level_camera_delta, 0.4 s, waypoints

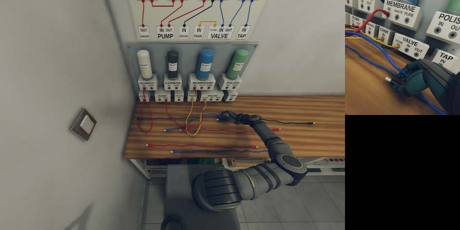R 371 694 510, -49 87 11, -13 -20 97, 20, tips 13 24 104, 20 56 105, 5 56 105. Base. Head 0 52. Camera 1536, 0 79 61, 100 0 0

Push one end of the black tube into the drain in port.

R497510500500499500502t500498500i499500501m500501501 B500500500
